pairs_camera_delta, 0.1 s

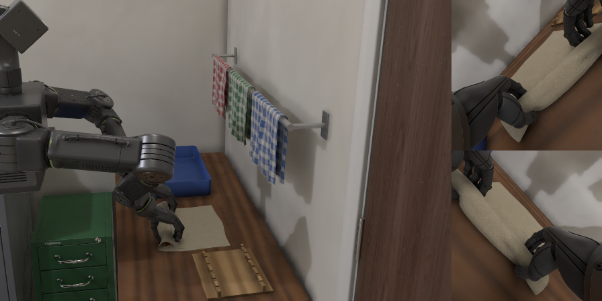R -171 253 1592, 5 93 35, 95 -16 28, 34, tips 13 18 104, 18 64 105, 3 65 104, -11 62 102, -23 64 92. L -200 201 1744, 6 94 34, -99 8 -6, 22, tips 13 -25 103, 18 -59 105, 3 -61 105, -10 -58 102, -23 -59 92. Base. Camera 781, 2 -94 -33

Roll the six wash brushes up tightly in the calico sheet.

R: position x=+1 y=+2 z=+0 rotation rx=+0.2 ry=+0.1 rz=-0.4 grip=-13 thumb thumb_x=+0 thumb_y=+8 thumb_z=-2 index index_x=+0 index_y=-6 index_z=+0 middle middle_x=+0 middle_y=-4 middle_z=+0 ring ring_x=+0 ring_y=-4 ring_z=+0 little little_x=+0 little_y=-2 little_z=+0 | L: position x=+1 y=+1 z=+0 rotation rx=-0.3 ry=+0.2 rz=-0.6 grip=+6 thumb thumb_x=-1 thumb_y=+4 thumb_z=+1 index index_x=+0 index_y=-1 index_z=+1 middle middle_x=+0 middle_y=-1 middle_z=+0 ring ring_x=+0 ring_y=-1 ring_z=+0 little little_x=+0 little_y=+0 little_z=-1 | base forward=+0 left=+0 turn_left=+0.0
